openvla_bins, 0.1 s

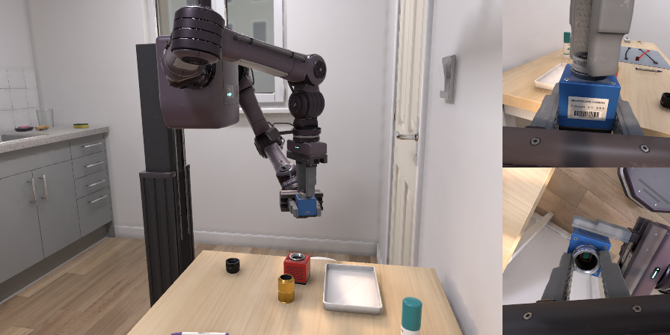R 134 54 973, 3 98 20, -41 -18 90, 29. L 136 107 969, 3 20 -98, -100 3 -2, 45. Camera 1187, -3 -98 -20

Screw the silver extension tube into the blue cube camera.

128 128 128 129 168 136 0 128 128 128 128 128 128 80
